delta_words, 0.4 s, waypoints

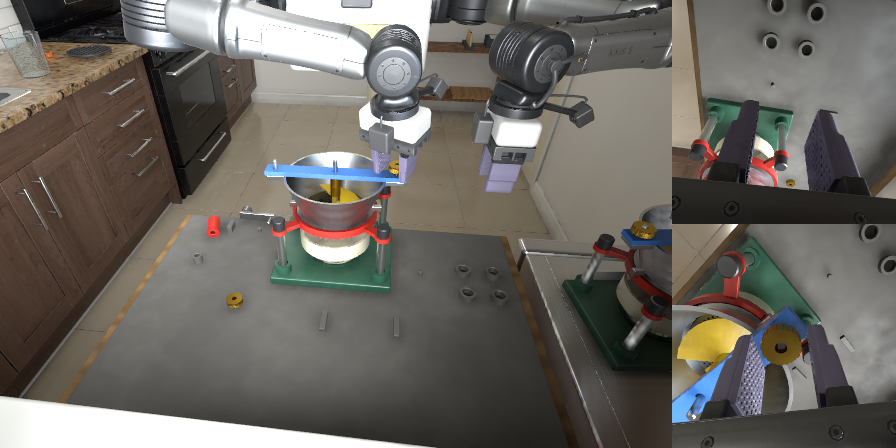R 95 324 579, 10 98 14, 80 0 -60, 36. L 242 313 529, 0 100 0, -10 0 -99, 38. Base. Camera 549, 0 61 79, 100 0 0

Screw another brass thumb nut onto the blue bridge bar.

R left 1 up 7 near 1 open 4 B500500500
